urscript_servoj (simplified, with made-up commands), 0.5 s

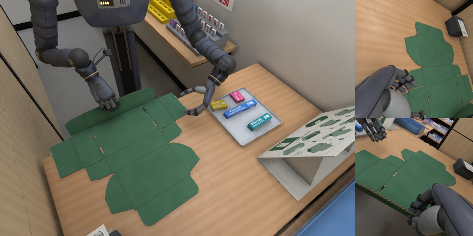R joints -6 21 -26 131 15 -73 21, 380 -74 54, -1 21 -98, 94 34 7, 0, tips 16 41 123, 20 55 125, 4 56 125, -12 57 122, -28 54 109. L joints 6 26 4 100 73 -81 49, 481 197 99, -18 -93 -32, -81 -4 58, 52, tips 15 -13 124, 21 -80 125, 4 -81 125, -12 -80 122, -28 -83 110. Torso joints 731. Base. Camera 1011 -13 734, -58 20 -79, 28 96 4
right: servoj([-0.1050, 0.3680, -0.4590, 2.2940, 0.2679, -1.2727, 0.3612])
right: rq_move(255)
right: set_thumb([0.016, 0.041, 0.123])
right: set_index([0.020, 0.055, 0.125])
right: set_middle([0.004, 0.056, 0.125])
right: set_ring([-0.012, 0.057, 0.122])
right: set_little([-0.028, 0.054, 0.109])
left: servoj([0.1062, 0.4538, 0.0785, 1.7376, 1.2739, -1.4122, 0.8524])
left: rq_move(117)
left: set_thumb([0.015, -0.013, 0.124])
left: set_index([0.021, -0.080, 0.125])
left: set_middle([0.004, -0.081, 0.125])
left: set_ring([-0.012, -0.080, 0.122])
left: set_little([-0.028, -0.083, 0.110])
set_torso([0.731])
set_base([0.000, 0.000, 0.0000])

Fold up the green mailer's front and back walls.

right: servoj([-0.1041, 0.3673, -0.4598, 2.2908, 0.2675, -1.2738, 0.3612])
right: set_thumb([0.018, 0.057, 0.116])
right: set_index([0.020, 0.045, 0.121])
right: set_middle([0.004, 0.054, 0.124])
right: set_ring([-0.012, 0.055, 0.121])
left: servoj([0.0597, 0.4107, 0.1215, 1.6756, 1.2921, -1.3454, 0.8478])
left: rq_move(116)
left: set_middle([0.004, -0.081, 0.126])
left: set_ring([-0.012, -0.081, 0.122])
left: set_little([-0.028, -0.082, 0.109])
